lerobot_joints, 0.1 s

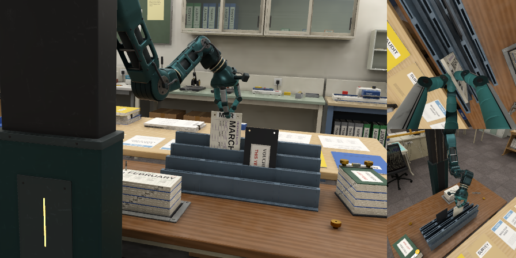R joints 21 26 96 -32 -81 -146, 526 -250 260, 8 -18 -98, -47 86 -19, 2, tips 0 -6 151, 13 7 153, -6 3 151. Torso joints 783. Base. Camera -815 -430 461, 96 21 -19, 23 -97 4
{"j1.pos": 20.6, "j2.pos": 25.9, "j3.pos": 95.8, "j4.pos": -31.9, "j5.pos": -80.6, "j6.pos": -145.9, "grip.pos": 1, "thumb_x.pos": 0.0, "thumb_y.pos": -6.3, "thumb_z.pos": 151.3, "index_x.pos": 12.6, "index_y.pos": 7.3, "index_z.pos": 153.2, "middle_x.pos": -5.7, "middle_y.pos": 3.3, "middle_z.pos": 150.5, "t1.pos": 782.8, "forward.pos": 0.0, "left.pos": 0.0, "turn_left.pos": 0.0}

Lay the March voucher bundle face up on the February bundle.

{"j1.pos": 20.6, "j2.pos": 25.9, "j3.pos": 96.0, "j4.pos": -31.8, "j5.pos": -80.7, "j6.pos": -145.9, "grip.pos": 15, "thumb_x.pos": 0.0, "thumb_y.pos": 14.1, "thumb_z.pos": 137.9, "index_x.pos": -19.2, "index_y.pos": -10.8, "index_z.pos": 129.0, "middle_x.pos": 19.5, "middle_y.pos": -11.1, "middle_z.pos": 129.8, "t1.pos": 782.9, "forward.pos": -0.1, "left.pos": -0.1, "turn_left.pos": 0.0}
